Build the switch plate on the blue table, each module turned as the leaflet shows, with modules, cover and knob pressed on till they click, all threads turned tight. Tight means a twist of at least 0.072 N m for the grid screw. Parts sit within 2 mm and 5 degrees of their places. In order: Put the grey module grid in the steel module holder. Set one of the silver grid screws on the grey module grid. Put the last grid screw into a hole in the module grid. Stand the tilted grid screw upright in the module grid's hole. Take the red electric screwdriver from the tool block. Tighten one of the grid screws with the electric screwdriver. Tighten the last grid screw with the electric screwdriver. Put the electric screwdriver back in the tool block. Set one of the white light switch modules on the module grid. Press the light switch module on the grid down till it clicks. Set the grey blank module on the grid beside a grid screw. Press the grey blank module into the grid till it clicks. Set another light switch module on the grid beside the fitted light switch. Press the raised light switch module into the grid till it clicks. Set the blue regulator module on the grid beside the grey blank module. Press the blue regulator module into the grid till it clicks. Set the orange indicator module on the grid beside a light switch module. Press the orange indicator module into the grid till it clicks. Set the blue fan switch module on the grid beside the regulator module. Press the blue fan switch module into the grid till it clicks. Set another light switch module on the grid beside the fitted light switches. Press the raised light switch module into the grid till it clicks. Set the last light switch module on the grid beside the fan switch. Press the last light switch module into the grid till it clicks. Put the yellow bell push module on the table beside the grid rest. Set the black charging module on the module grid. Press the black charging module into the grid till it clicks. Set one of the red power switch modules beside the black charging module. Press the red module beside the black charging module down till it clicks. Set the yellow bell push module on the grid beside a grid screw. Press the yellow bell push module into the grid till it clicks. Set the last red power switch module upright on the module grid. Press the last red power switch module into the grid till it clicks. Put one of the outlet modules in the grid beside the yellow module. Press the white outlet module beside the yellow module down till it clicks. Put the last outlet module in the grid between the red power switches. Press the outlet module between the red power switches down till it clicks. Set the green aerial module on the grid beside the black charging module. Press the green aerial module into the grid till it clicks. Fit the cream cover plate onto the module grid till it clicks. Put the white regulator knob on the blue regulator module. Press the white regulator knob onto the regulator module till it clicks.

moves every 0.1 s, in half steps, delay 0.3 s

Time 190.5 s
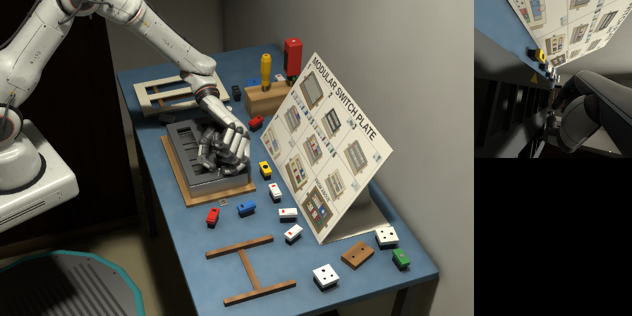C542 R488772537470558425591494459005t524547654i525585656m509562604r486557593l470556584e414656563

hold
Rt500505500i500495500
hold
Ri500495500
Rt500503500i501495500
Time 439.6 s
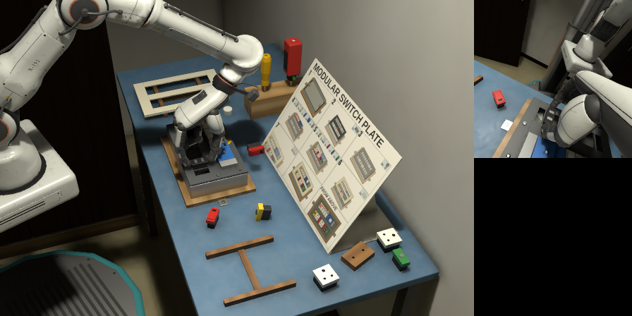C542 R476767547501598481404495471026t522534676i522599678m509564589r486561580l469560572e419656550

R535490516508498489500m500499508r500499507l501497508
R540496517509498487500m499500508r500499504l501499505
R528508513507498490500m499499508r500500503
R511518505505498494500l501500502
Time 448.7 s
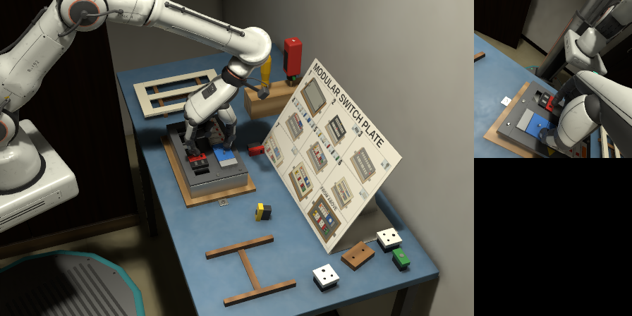C542 R484766556505600501405505469039t521525676i521609678m509562606r486557594l470555584e421656548

R502454494504506498500t500503500i500495500
R511454478510522503500
R524460460520538507500t501509498i501492498m500500497r500501498l500501498
R531474444528554506500t500502500i499498500m500501500r500501500l501500500
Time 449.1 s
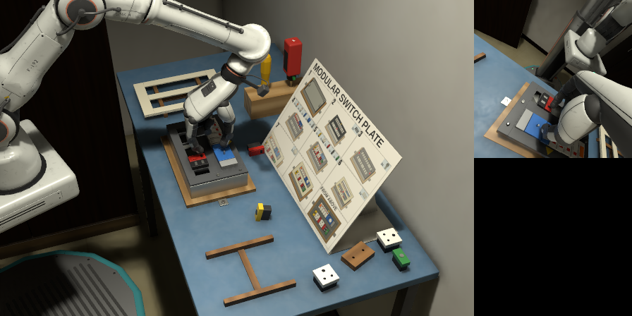C542 R484762556506600502405507470024t521535676i522598678m509562606r486557594l470555585e418654547

R534488436534564505500t501506499i501492499m500500499r500500499l500500499
R534498433536568501500t500497501i499503501m500500502r500500501l500500501
R533504435536568494500t500505499i500495499m500500499r500500499l500500499
R531512434535570489500t500497501i499504501m500500501r500500501l500500501
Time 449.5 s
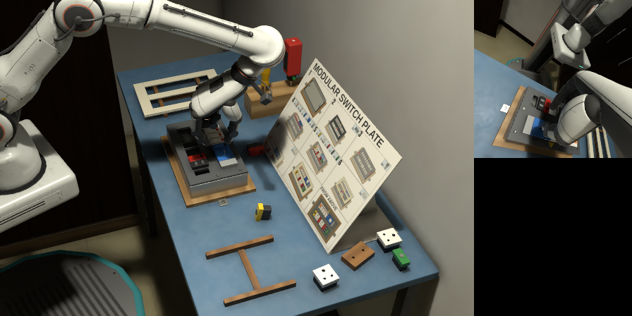C542 R490755548506599516400505503017t521539676i522594677m509562604r486558593l470556584e422657534

R529518437533570485500
R527526438531570481500
R528534441529570477500
R526542444526568472500
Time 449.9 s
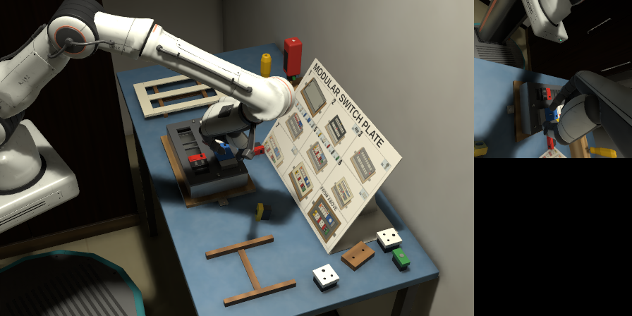C542 R499756535522592534415501553016t522540676i522593678m509562604r486557593l470556584e420656518

R525546449520566470500
R522552452515564469500
R519554460511558471500
R511554471507540480500
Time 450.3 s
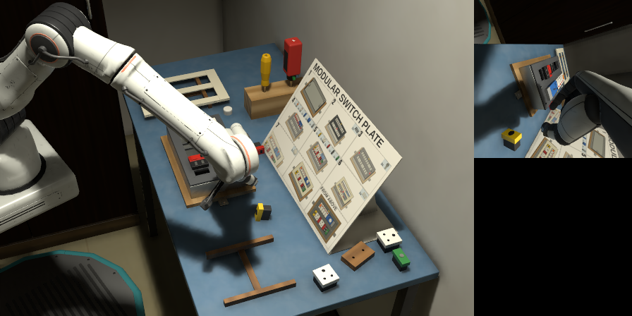C542 R507764523553578532452497588020t522538677i522595678m509562605r486557594l469556585e413653509

R503546485501520488500
R498526496499508494500
hold
hold
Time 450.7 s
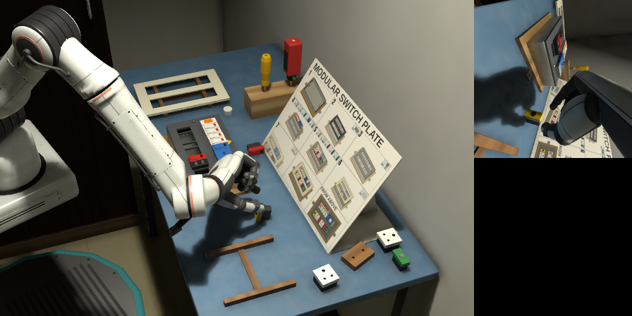C542 R513775514573567515485494599020t522537677i522595678m509562605r486557594l469556585e413654505

hold
R499500502
hold
hold
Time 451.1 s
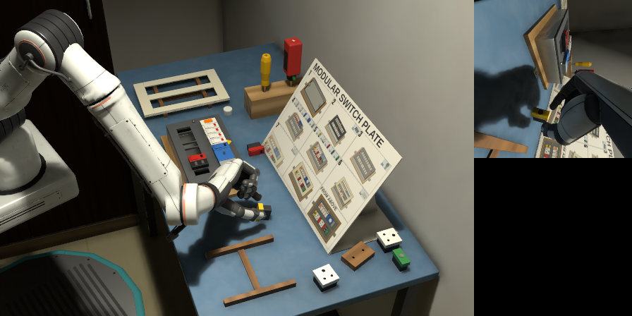C542 R512777514574565513487495599020t522537677i522595678m509562605r486557594l469556585e413654505

R500498503
hold
R499500502
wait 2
R497506500499500502500
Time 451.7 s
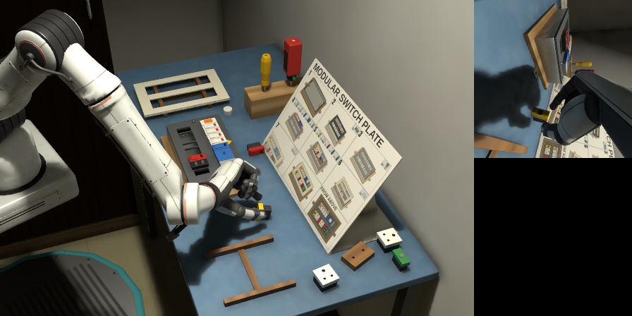C542 R513777514574565513487495599020t522537677i522595678m509562605r486557594l469556585e413654505

R494516501498500503500
R497520500
R497518500
R497516500
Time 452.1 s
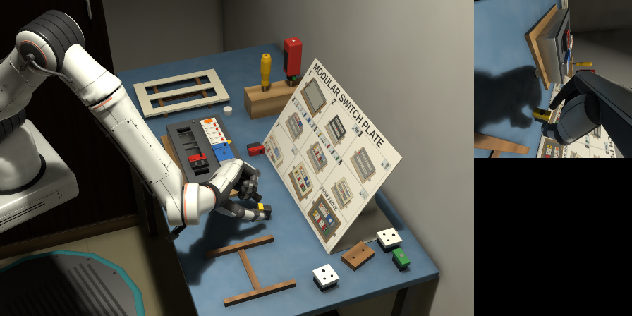C542 R512779514574567512487496599020t522537677i522595678m509562605r486557594l469556585e414655504

R497512500
R500506500
hold
R499498502
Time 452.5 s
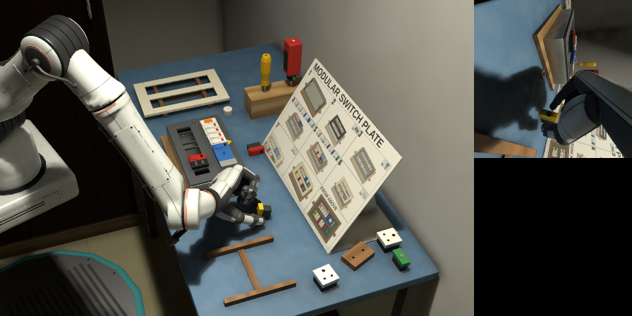C542 R512783514573567512487496599020t522537677i522595678m509562605r486557594l469556585e416657503

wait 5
R497498500
hold
hold
hold
Rt500506500i500494500
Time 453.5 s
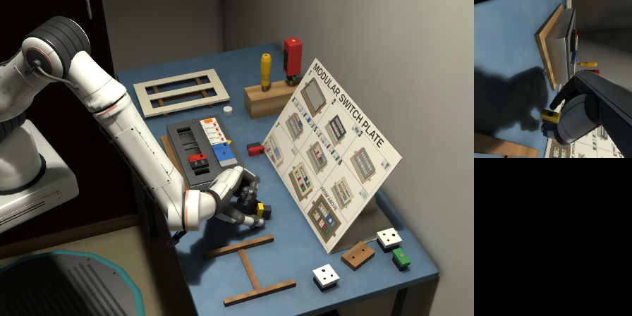C542 R512783514573567512487496599020t522537677i522595678m509562605r486557594l469556585e416657503

hold
Ri500494500
Rt499504500i500493500
Rt499504500i500494500
Rt500504500i501493500
Rt500501500i500498500
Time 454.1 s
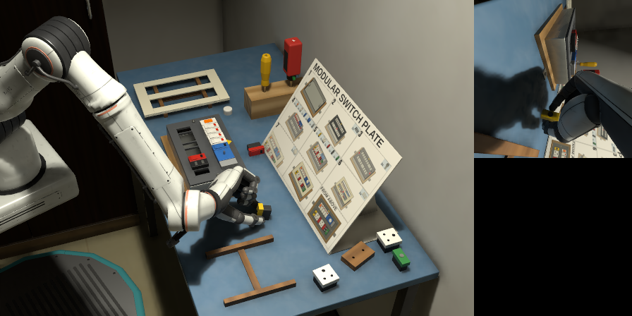C542 R512783514573567512487496599011t522543677i522590679m509562605r486557594l469556585e416657503

Rt501506498i501492497m500500499r500500499l501500499
Rt501513496i502486495m500500496r500500496l501501496
Rt502518494i503482493m500499495
Ri503484494m500500495r500500496l501501496
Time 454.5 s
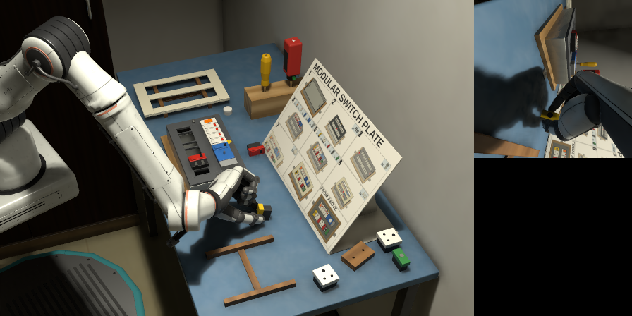C542 R512783514573567512487496599007t521545677i522585679m509562605r486557594l469556585e416657503

Rt502518495i503483495m500500495r500500496l501501497
Rm500500495r500500496l501501497
Rm500500496r500501496l500501497
Rm500500496r500501496l500501497
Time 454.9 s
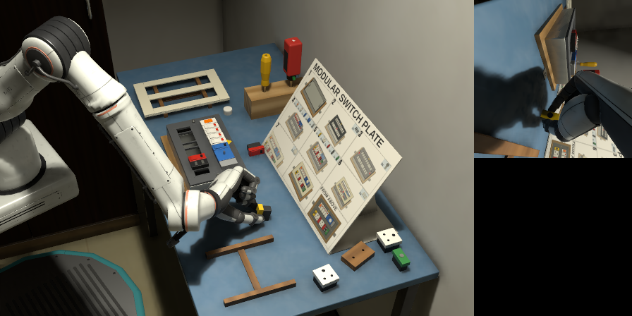C542 R512784514573567512487496599005t521546676i523583678m509562600r486557589l470557580e416657503

Rm500500496r500501496l500501497
hold
Rm500501496r499501496l500501497
hold
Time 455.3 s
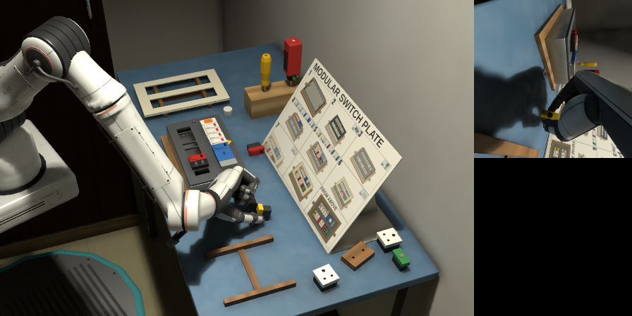C542 R512783514573567512487496599005t521547676i523583679m509562595r486558584l470558576e416657503

hold
R498494499m500501498r500502499l500500499
R498490499
R499484502
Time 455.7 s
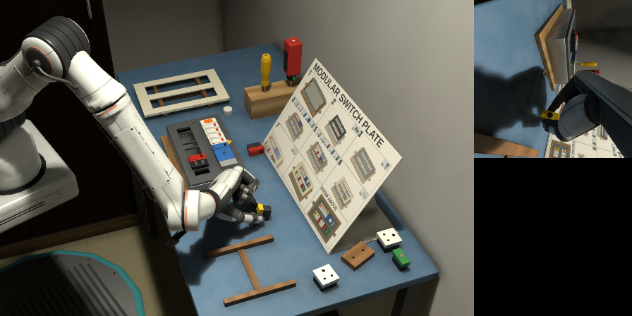C542 R512783514573567512487496599005t521547676i523583679m509563590r486559580l469559573e416657503

R498480503
R498476503
R499474502
R499484502
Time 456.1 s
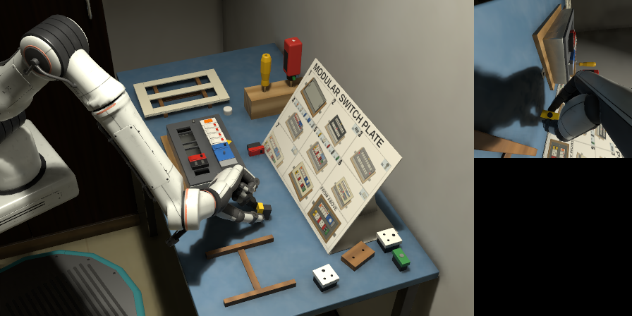C542 R512781514574567512487496599006t521547676i523583679m509564589r486560580l469559572e414656504

R497494500
hold
hold
R499478502499498502500
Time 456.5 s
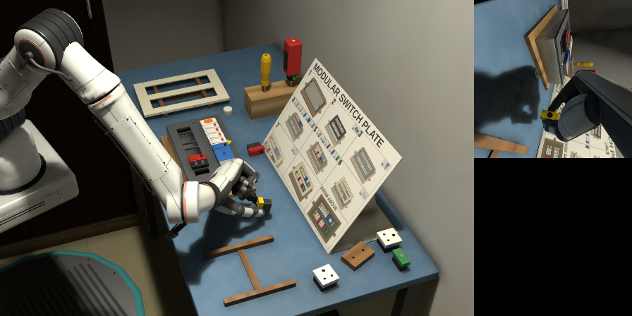C542 R512777514573567512487496599006t521547676i523583679m509564589r486560580l469559572e413654505

R496456505499494502500
R490440517497474508500
R480436530494454518500
R476440537490442525500
R475450541487434525500
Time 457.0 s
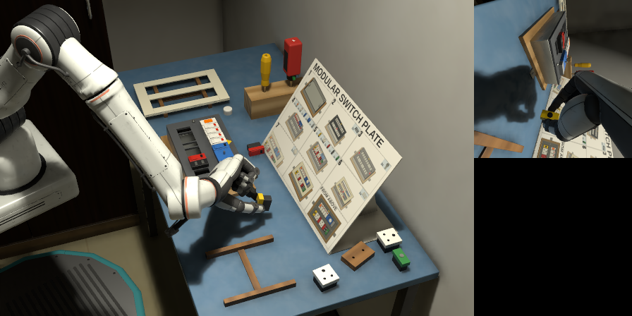C542 R511772515572568515483496598006t521547676i523583679m509564589r486560580l469559572e410651507

R474458546484430525500
R474456550480428525500
R472456556474426523500
R469458559471426519500
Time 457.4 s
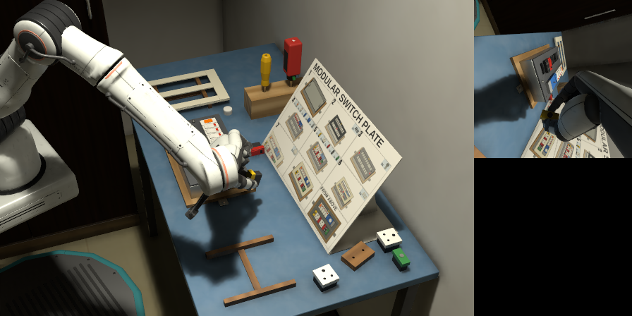C542 R505760524549579536442498582006t521547676i523583679m509564589r486560580l469559572e415654511

R471464560471428516500
R470468562471426513500
R469476564470426508500
R463482565469428502500
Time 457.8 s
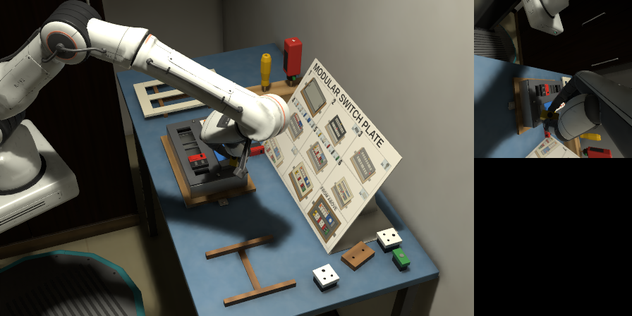C542 R497751536516591537408500539006t521547676i523583679m510564589r486560580l469559572e423658523

R460488565467428498500
R459492564468426494500
R456498564470426490500
R455504561472426487500
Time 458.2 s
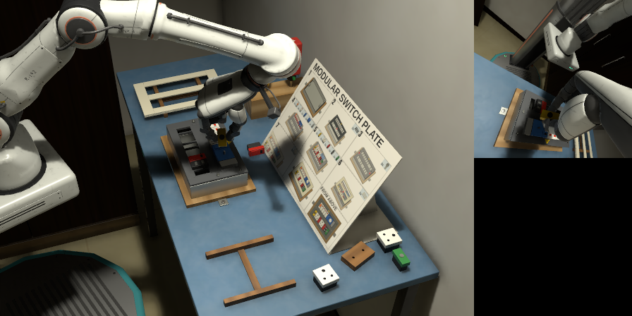C542 R489746548498598519401501486006t521547676i523583679m510564589r486560580l469559572e421656540

R454510560476426482500t503517495i502483494r499501499
R453516558479428478500
R453520555483428475500
R450524555486428475500
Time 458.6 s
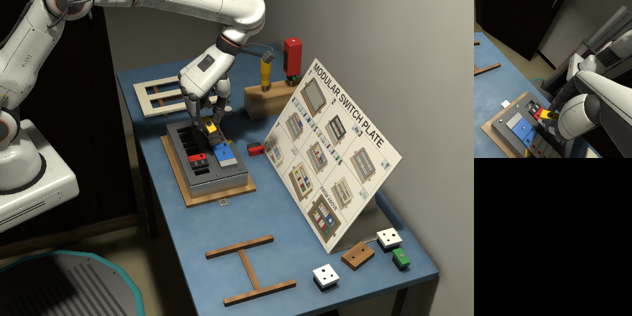C542 R481747560504600497424501435006t521547676i523583679m510564589r486560580l469559572e407647553

R451524551491428471500
R452526549496428472500
R455530544500432473500
R460536538503438475500
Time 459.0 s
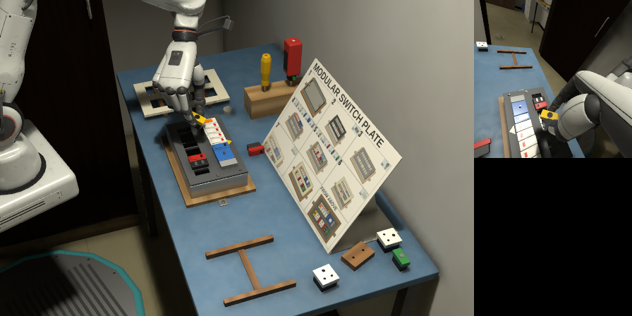C542 R472752572526596493470501405006t522547676i522583678m510564589r485561579l469559572e387638555

R470538525505456484500
R483536513503478492500
R495524504
R498510499502498501500
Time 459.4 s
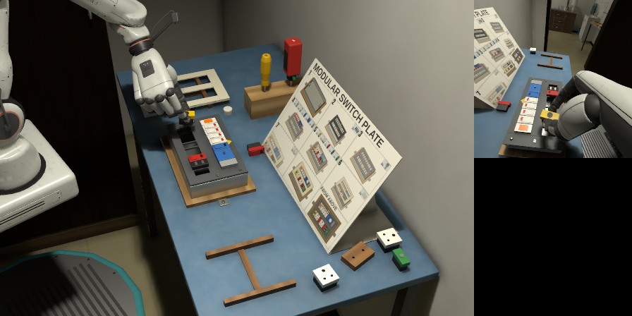C542 R464759582544589510519502402006t522547676i522583678m510564589r485561579l469559572e374633550

hold
hold
hold
hold
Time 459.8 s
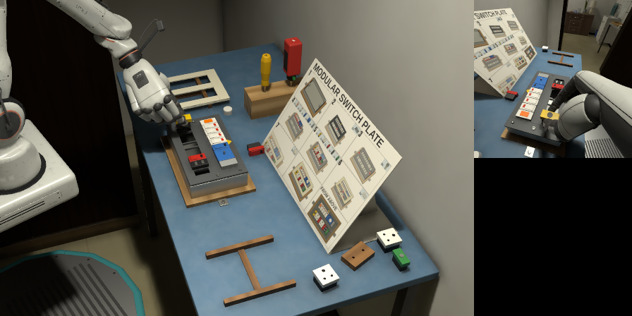C542 R463764583545588514525502403006t522547676i522583678m510564589r485561579l469559572e375634551

hold
R502500497
hold
hold
hold
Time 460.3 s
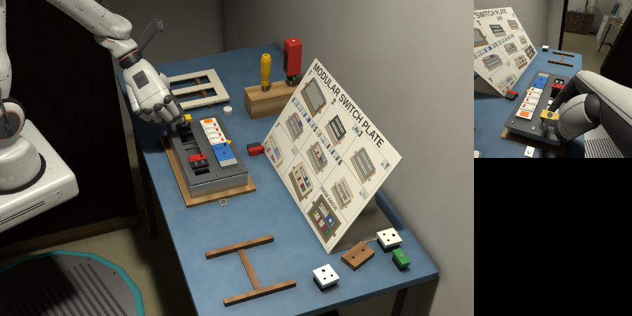C542 R463763583545588514525503403006t522547676i522583678m510564589r485561579l469559572e375634551

R498498499498500499500
R497500500495494496500
R497504500495492496500
R498506499
R500506497t501517495
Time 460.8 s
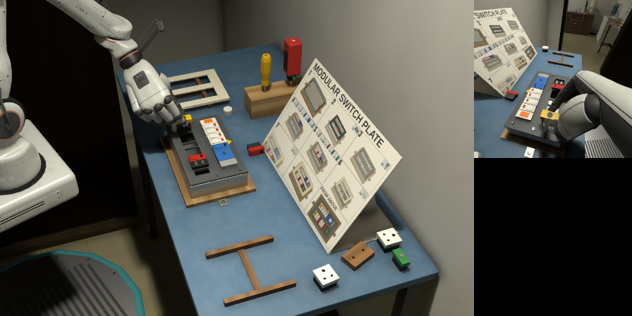C542 R463763583546588514527501404006t522547676i522583678m510564589r485561579l469559572e375634551

R500506497
R498506499
R498506499
R500508500
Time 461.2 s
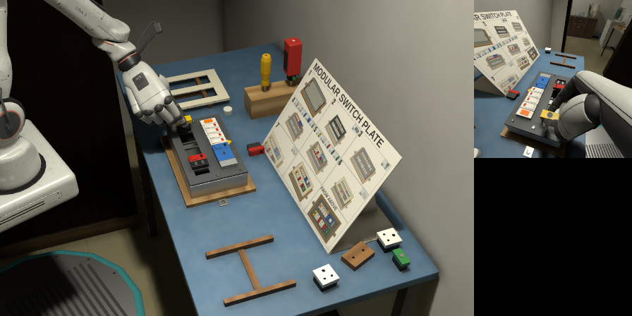C542 R463765583546588514529500404006t522547676i522583678m510564589r485561579l469559572e376634552

R501510498500498500500
R501510498
R498510499
R498510499
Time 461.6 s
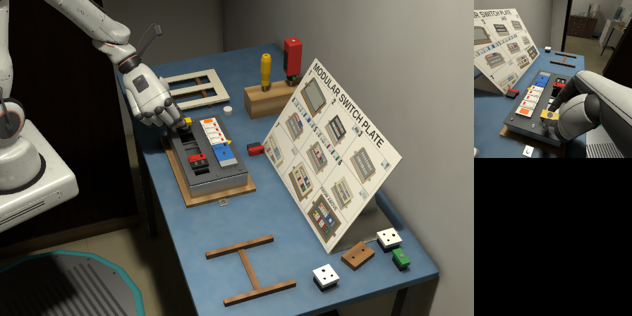C542 R463767583546588514529500404006t522547676i522583678m510564589r485561579l469559572e377635554

R500498500
R500496500
hold
hold
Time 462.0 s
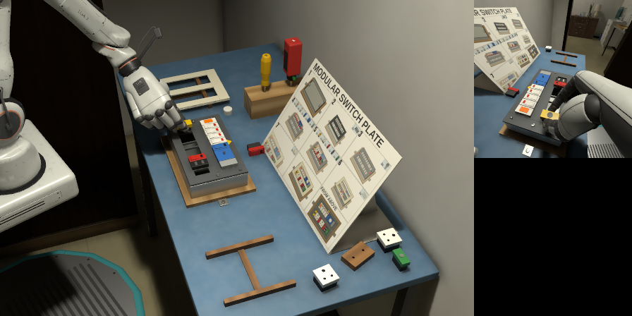C542 R463768583546588514529499404006t522547676i522583678m510564589r485561579l469559572e377635554

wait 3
R500500497
R500502497
R500504497
R500506497
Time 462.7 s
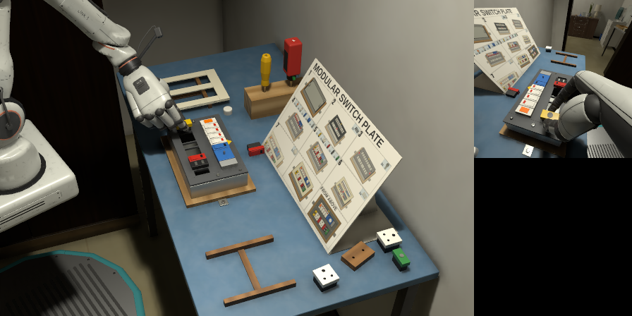C542 R463768583546588514529499404006t521547676i522583678m510564589r485561579l469559572e377635554

R498508499
R498508499
hold
hold
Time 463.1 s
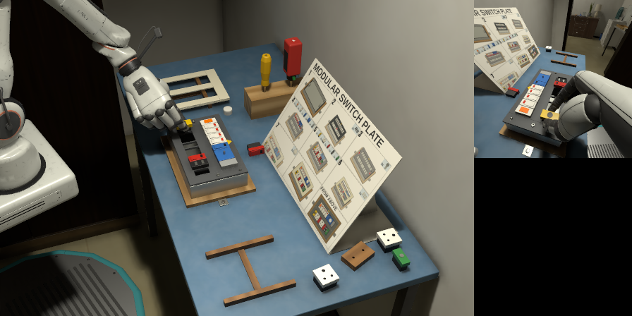C542 R463768583546588514529500404006t522547676i522583678m510564589r485561579l469559572e377635554

hold
Rt500508498i501491497
R501498498t499500500i500499500
Rt500499500i500501500
R500494500t500499500i500502500
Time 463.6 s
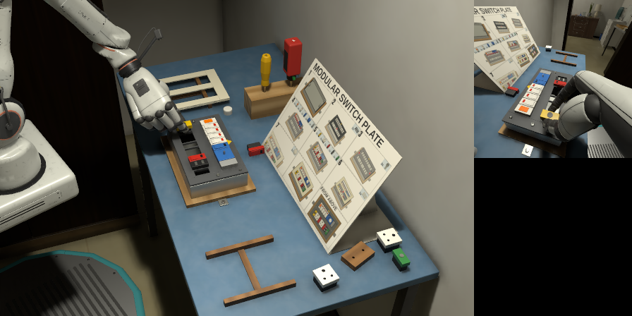C542 R463769583546588514529500404006t522546676i522583678m510564589r485561579l469559572e378635555

R498480499t501498500i500502500
R498468499t500498500i499502500
R498470506499500512500t500492500i499510499m500499506r500498505l501498505
R498480516497498525500i499510499
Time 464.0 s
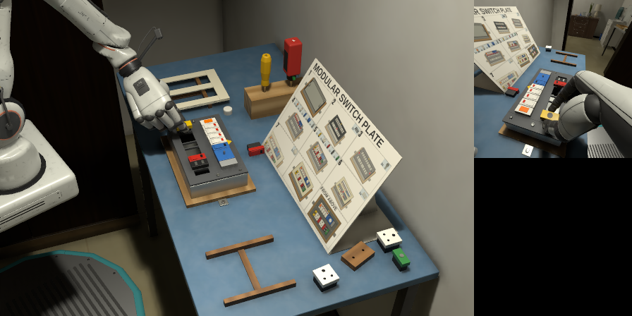C542 R463767583546588514529500404010t522544677i522586679m510564589r485561579l469559572e377635553

R498490520498498530500t500495500m499498511r500498510l501497508
R498494520498498530500m499500506r500498507l500499505
R498496520498496530500m499501506r500500505l500500504
R499502519499496529500m500500503r500500503l501500502
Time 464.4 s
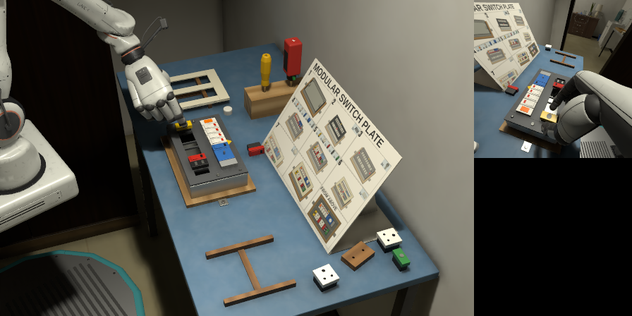C542 R462763586533594513530502405021t522537677i521596678m509562596r485559585l469557577e376634551

R499512514499496522500m500500503r500500503l501500502
R500520507499498512500m500500503l501500502
R499524502m500500503r500499502l501500502
R497528500m500500503
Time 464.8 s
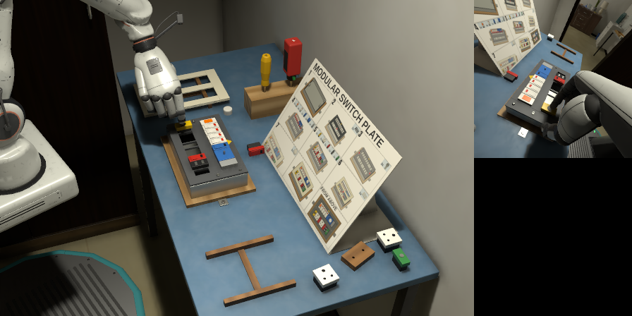C542 R460764590513599511531507405022t522537677i521597678m509562601r485558592l469556582e380636554

R497526500i500500501l501499501
Rl500499501
hold
Rm500500501
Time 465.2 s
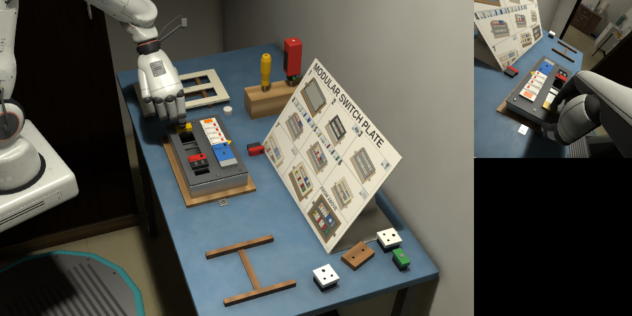C542 R460767590512599510531506405021t522537677i521596677m509562604r486557594l470556584e382637556

R498514499t499497500i499503501
R498502499t499493500i499508501
R498486499i499510501
R500466497503500502500t500496500i499510501
R502450497502494501500i500503500
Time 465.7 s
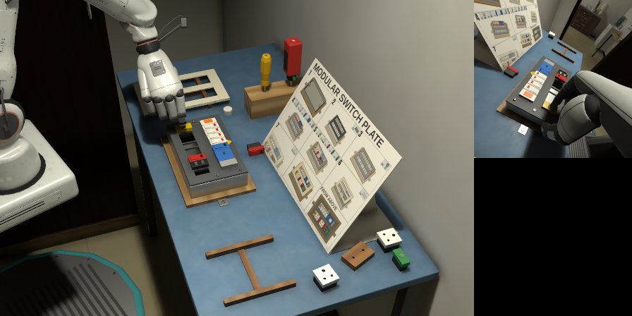C542 R460766590512599510532505405022t521535677i522596678m509561605r486557594l469555585e382637556

R514438495500474503500i501498499
R529430491496452505500i500497499
R541444488493436507500
R548464488491426506500
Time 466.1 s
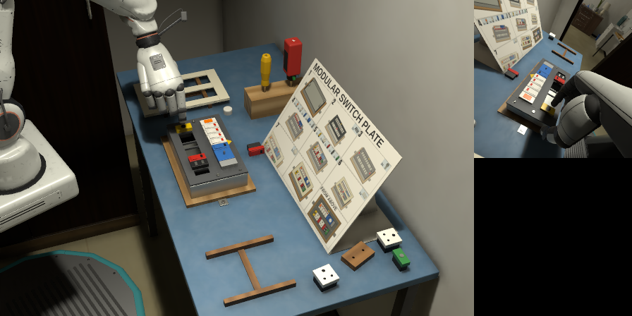C542 R461759591510599511536507407033t521530677i521606679m509562606r486557594l469555585e377634550

R550474489490422503500
R548476488490420500500
R545482489490422497500
R544486490490422497500
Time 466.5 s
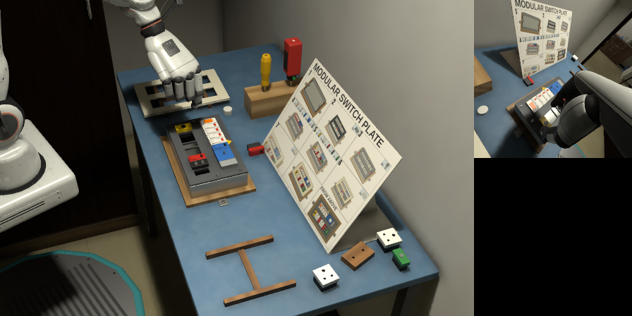C542 R469748588499600508576506436032t521530677i521604678m509562605r486557594l469555585e371632542

R540492492492432497500
R535498493494440495500
R527504493495448494500
R525504493496454495500
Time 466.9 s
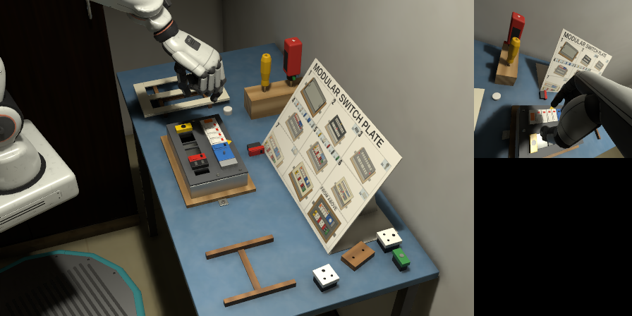C542 R479745586496600498599504489032t521530677i521604678m509562605r486557594l469555585e370631539

R522506494498460496500
R522508494498464496500
R516510495498468496500
R515510496500470497500
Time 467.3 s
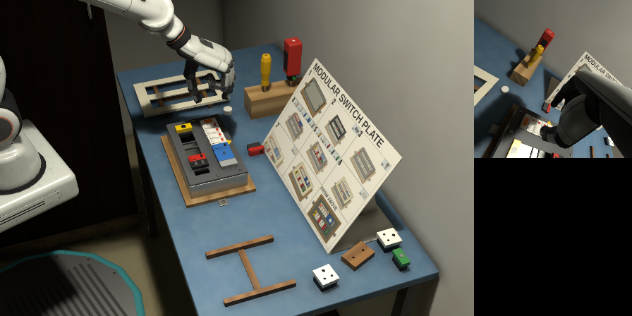C542 R486745584500600492596502528032t521530677i521604678m509562605r486557594l469555585e372632538

R516510495500472497500
R516512495501472496500
R515514496501470496500
R515516496498468496500
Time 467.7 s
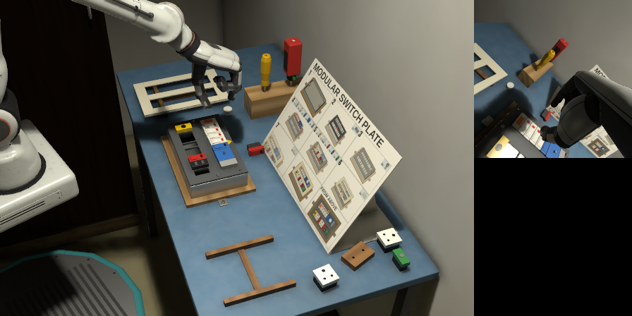C542 R490747583505599490586501551032t521530677i521604678m509562605r486557594l469555585e377632539

R515518496498468496500
R519520494499466494500
R520524492499462494500
R523526492499458494500
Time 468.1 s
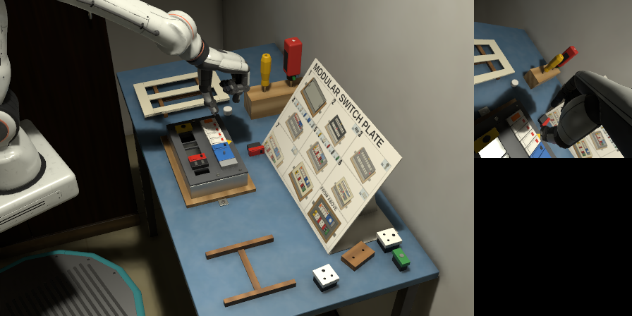C542 R494751582510599489572500569032t521530677i521604678m509562605r486557594l469555585e383634539

R524532490502452494500
R527538490500448493500
R531546488500442493500
R538552485501432491500
